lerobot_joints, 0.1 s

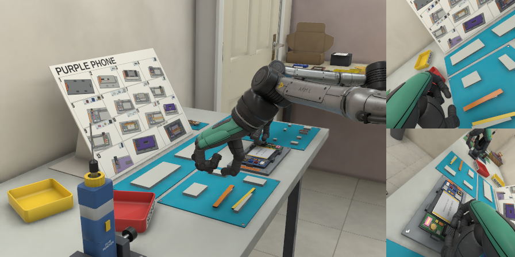R joints 67 29 -57 72 90 -75 -57, 561 -73 867, 0 1 -100, 4 100 1, 9, tips 17 29 106, 18 62 108, 7 43 69, -10 41 61, -21 40 55. L joints 96 74 -96 116 56 -62 60, 522 298 926, 0 0 -100, -99 -15 0, 6, tips 18 -32 106, 18 -62 108, 7 -44 74, -10 -40 66, -21 -39 60. Torso joints 242. Base. Camera 216 945 1263, 46 -83 -31, -87 -49 1
{"right_j1.pos": 67.1, "right_j2.pos": 29.1, "right_j3.pos": -57.4, "right_j4.pos": 72.4, "right_j5.pos": 90.4, "right_j6.pos": -74.5, "right_j7.pos": -56.5, "right_grip.pos": 9, "right_thumb_x.pos": 17.4, "right_thumb_y.pos": 29.3, "right_thumb_z.pos": 106.1, "right_index_x.pos": 17.8, "right_index_y.pos": 62.3, "right_index_z.pos": 107.8, "right_middle_x.pos": 6.6, "right_middle_y.pos": 43.3, "right_middle_z.pos": 68.9, "right_ring_x.pos": -9.6, "right_ring_y.pos": 41.1, "right_ring_z.pos": 61.2, "right_little_x.pos": -21.3, "right_little_y.pos": 40.4, "right_little_z.pos": 55.2, "left_j1.pos": 96.5, "left_j2.pos": 74.2, "left_j3.pos": -95.6, "left_j4.pos": 116.0, "left_j5.pos": 55.6, "left_j6.pos": -62.5, "left_j7.pos": 59.9, "left_grip.pos": 6, "left_thumb_x.pos": 17.6, "left_thumb_y.pos": -32.0, "left_thumb_z.pos": 106.5, "left_index_x.pos": 17.9, "left_index_y.pos": -62.2, "left_index_z.pos": 107.8, "left_middle_x.pos": 6.6, "left_middle_y.pos": -43.7, "left_middle_z.pos": 73.9, "left_ring_x.pos": -9.8, "left_ring_y.pos": -39.9, "left_ring_z.pos": 66.1, "left_little_x.pos": -21.5, "left_little_y.pos": -38.7, "left_little_z.pos": 59.6, "t1.pos": 241.5, "forward.pos": 0.0, "left.pos": 0.0, "turn_left.pos": 0.0}

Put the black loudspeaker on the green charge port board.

{"right_j1.pos": 67.0, "right_j2.pos": 28.7, "right_j3.pos": -57.3, "right_j4.pos": 71.3, "right_j5.pos": 91.1, "right_j6.pos": -75.1, "right_j7.pos": -56.9, "right_grip.pos": 6, "right_thumb_x.pos": 17.2, "right_thumb_y.pos": 29.9, "right_thumb_z.pos": 105.4, "right_index_x.pos": 17.9, "right_index_y.pos": 59.1, "right_index_z.pos": 106.5, "right_middle_x.pos": 6.6, "right_middle_y.pos": 43.3, "right_middle_z.pos": 69.3, "right_ring_x.pos": -9.8, "right_ring_y.pos": 41.1, "right_ring_z.pos": 61.4, "right_little_x.pos": -21.0, "right_little_y.pos": 40.4, "right_little_z.pos": 55.1, "left_j1.pos": 96.5, "left_j2.pos": 74.2, "left_j3.pos": -95.6, "left_j4.pos": 116.0, "left_j5.pos": 55.6, "left_j6.pos": -62.5, "left_j7.pos": 59.9, "left_grip.pos": 6, "left_thumb_x.pos": 17.8, "left_thumb_y.pos": -32.0, "left_thumb_z.pos": 106.6, "left_index_x.pos": 17.9, "left_index_y.pos": -62.3, "left_index_z.pos": 107.8, "left_middle_x.pos": 6.6, "left_middle_y.pos": -43.0, "left_middle_z.pos": 73.6, "left_ring_x.pos": -9.8, "left_ring_y.pos": -39.8, "left_ring_z.pos": 66.0, "left_little_x.pos": -21.2, "left_little_y.pos": -38.7, "left_little_z.pos": 59.7, "t1.pos": 241.5, "forward.pos": 0.0, "left.pos": 0.1, "turn_left.pos": 0.0}
